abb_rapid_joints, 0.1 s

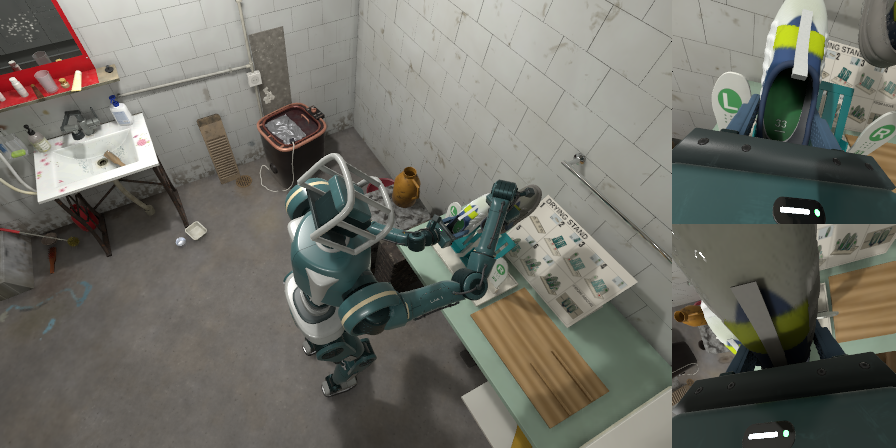R joints 86 9 -50 61 51 -105 37, 633 -92 1168, 35 1 -94, 2 -100 0, 67. L joints 30 7 -53 97 -42 -65 64, 582 13 1019, 99 2 -13, 2 -100 0, 63. Torso joints 451. Base. Camera -220 -557 2292, 24 51 -83, 90 -43 0
T_ROB_R: MoveAbsJ [85.7,9.0,-50.4,61.4,50.8,-105.0,37.1], vmax, fine, tool0;
T_ROB_R: g_MoveTo 66.5;
T_ROB_L: MoveAbsJ [30.0,6.6,-53.0,97.5,-41.9,-64.6,64.3], vmax, fine, tool0;
T_ROB_L: g_MoveTo 63.3;
Set_torso [451.0];
Set_base [0.0,0.0,0.0];

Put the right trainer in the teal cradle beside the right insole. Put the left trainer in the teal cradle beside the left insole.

T_ROB_R: MoveAbsJ [85.7,9.2,-50.4,61.8,50.8,-105.0,37.3], vmax, fine, tool0;
T_ROB_R: g_MoveTo 56.8;
T_ROB_L: MoveAbsJ [28.4,6.5,-54.5,90.8,-47.9,-59.5,72.1], vmax, fine, tool0;
T_ROB_L: g_MoveTo 53.9;
Set_base [-0.3,0.3,0.0];
